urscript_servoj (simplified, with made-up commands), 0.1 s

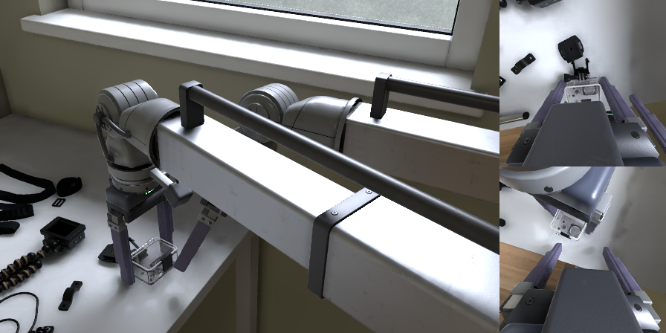R joints -18 135 162 10 -66 -17, 793 114 38, 34 27 -90, 56 -83 -4, 80. L joints 0 177 202 0 -90 12, 829 170 14, -1 0 -100, 21 -98 0, 68. Torso joints 409. Camera 322 441 510, 63 -58 -52, -68 -74 1
right: servoj([-0.3190, 0.135, 0.162, 0.1681, -1.1540, -0.2978])
right: rq_move(0)
left: servoj([0.0000, 0.177, 0.202, 0.0010, -1.5751, 0.2161])
left: rq_move(38)
set_torso([0.409])

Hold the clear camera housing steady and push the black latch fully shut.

left: rq_move(0)
